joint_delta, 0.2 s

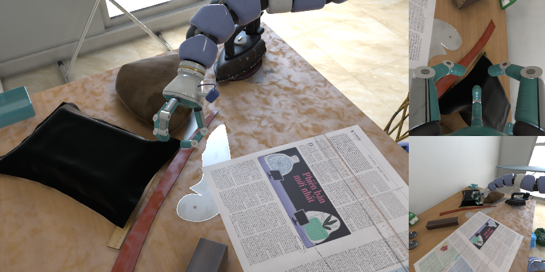R joints 38 5 -23 16 8 -22 -15, 862 -71 103, 61 53 -59, 79 -46 40, 45, tips 0 -31 133, 26 15 132, -26 15 132. Torso joints 739. Camera 1045 561 795, -27 -64 -72, -90 43 -5

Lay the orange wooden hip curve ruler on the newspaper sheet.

R492503501498482501518501t500500500i500500500m500500500
